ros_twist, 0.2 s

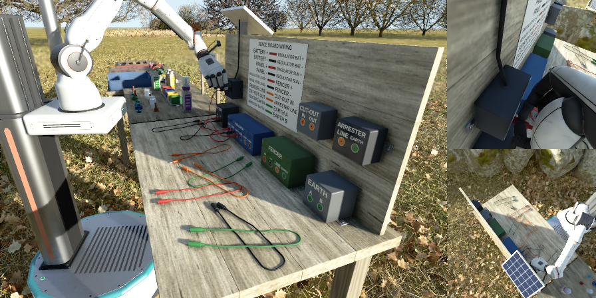R 653 305 189, 31 14 -94, 33 -94 -3, 0, tips 25 52 155, 26 77 157, 9 64 89, -15 61 79, -32 59 72. Base. Camera 548 -1085 495, 7 91 -42, 100 -7 0

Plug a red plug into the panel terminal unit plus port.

twist: {linear: {x: 0.000, y: 0.000, z: 0.000}, angular: {x: 0.00, y: 0.00, z: 0.00}}
gripper: {position: 0.000}
thumb: {thumb_x: 0.000, thumb_y: 0.000, thumb_z: 0.000}
index: {index_x: 0.000, index_y: 0.000, index_z: 0.000}
middle: {middle_x: 0.000, middle_y: 0.000, middle_z: 0.000}
ring: {ring_x: 0.000, ring_y: 0.000, ring_z: 0.000}
little: {little_x: 0.000, little_y: 0.000, little_z: 0.000}
cmd_vel: {linear: {x: 0.000, y: 0.000}, angular: {z: 0.00}}
